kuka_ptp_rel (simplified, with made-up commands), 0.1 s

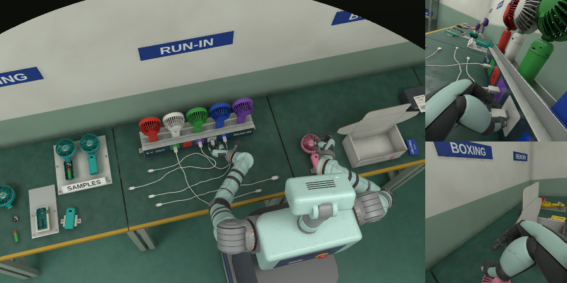R joints 8 40 -31 144 117 126 -96, 391 -248 255, 75 25 -62, 31 -95 -1, 14, tips 13 21 105, 13 58 105, 6 37 62. L joints 31 6 -43 59 109 97 -29, 555 171 55, 91 6 -42, 11 -99 12, 4, tips 10 -30 104, 13 -55 106, 6 -38 53. Torso joints 373. Base. Camera -228 397 1894, 39 -11 -91, -23 -97 2

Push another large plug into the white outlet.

R: PTP_REL {A1 -0.07, A2 0.01, A3 -0.05, A4 0.03, A5 -0.06, A6 -0.05, A7 0.06}
R: GRIP(14.1)
L: PTP_REL {A1 0.06, A2 0.56, A3 -1.01, A4 0.54, A5 0.51, A6 0.76, A7 0.05}
L: GRIP(5.4)
L: SET_thumb({thumb_x -0.1, thumb_y 1.9, thumb_z 0.3})
L: SET_index({index_x -0.1, index_y -1.5, index_z 0.3})
